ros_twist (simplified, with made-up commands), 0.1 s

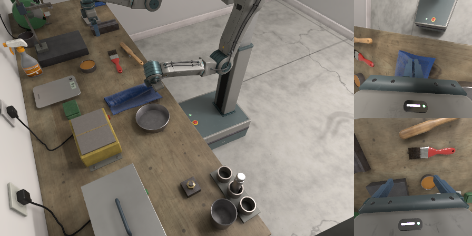R 724 -240 184, 0 0 -100, 0 100 0, 110. L 553 197 61, -14 -46 -88, -17 88 -44, 4. Camera 818 1046 910, -26 -56 -79, -91 42 0

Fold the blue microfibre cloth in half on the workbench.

right_twist: {linear: {x: 0.000, y: 0.000, z: 0.000}, angular: {x: 0.00, y: 0.00, z: 0.00}}
right_gripper: {position: 0.110}
left_twist: {linear: {x: -0.039, y: 0.067, z: -0.066}, angular: {x: -0.15, y: -0.09, z: -0.21}}
left_gripper: {position: 0.005}
